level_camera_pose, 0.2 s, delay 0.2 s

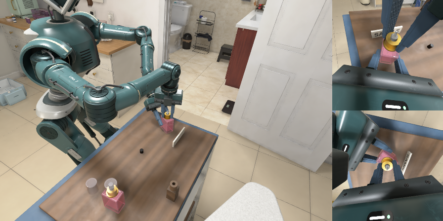R 34 538 687, 0 100 0, 99 0 -11, 27. L 26 590 703, 42 64 -65, -85 2 -53, 38. Base. Camera 637, 3 60 80, 100 -5 0
R508634422500600500599500489027 L507647426542564435415502447038 B500500500

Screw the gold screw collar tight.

R508638422500600500597500478000 L506647425542564436415503447028
